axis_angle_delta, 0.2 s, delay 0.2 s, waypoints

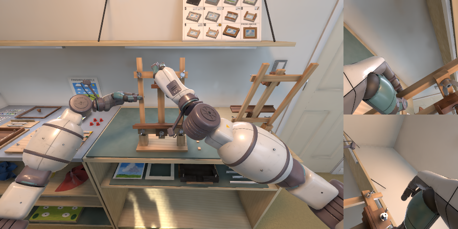R 775 27 1253, 99 11 -4, -4 58 82, 48, tips 22 11 153, 22 104 155, 9 55 93. L 869 160 1122, 0 -100 0, -96 0 26, 1, tips 22 -43 153, 24 -73 155, 9 -56 78. Base. Head 0 30. Camera 234 0 1393, 87 0 -50, 0 -100 0

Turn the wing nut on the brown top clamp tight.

right position: 0.4 0.4 0.0; rotation: -0.99 0.12 -0.04 17.7; gripper: 2.5; thumb: 0.0 1.5 0.0; index: 0.1 -1.8 0.0; middle: 0.0 0.0 0.0
left position: 0.0 0.0 0.0; rotation: 0.83 -0.33 0.45 0.4; gripper: 0.0; thumb: 0.3 -2.1 -0.7; index: 0.4 2.4 -1.0; middle: 0.0 0.0 0.0
base: 0.0 0.0 0.0
head: -0.4 0.3
